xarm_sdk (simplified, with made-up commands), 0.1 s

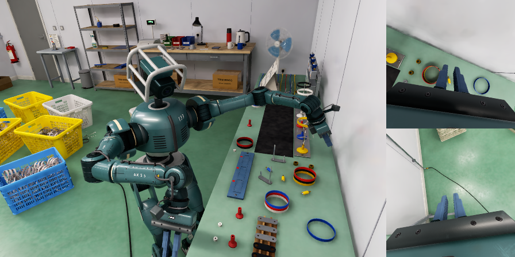R 630 -286 275, 30 -40 -87, -77 -64 2, 15. L 560 538 278, 30 40 -87, 76 -65 -3, 15. Base. Camera 1049 -445 887, -75 46 -47, 55 84 -6
right.set_servo_cartesian([629.6, -286.3, 274.6, 178.4, -29.9, -49.3])
right.set_gripper_position(115)
left.set_servo_cartesian([560.5, 537.8, 278.3, -177.8, -29.8, 48.0])
left.set_gripper_position(117)
base.move(0.0, 0.0, 0.0)

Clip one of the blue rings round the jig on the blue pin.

right.set_servo_cartesian([629.7, -286.4, 274.5, 178.4, -29.9, -49.4])
left.set_servo_cartesian([574.1, 518.5, 254.5, -178.0, -29.7, 45.1])
left.set_gripper_position(171)
base.move(-0.1, 0.2, 0.0)
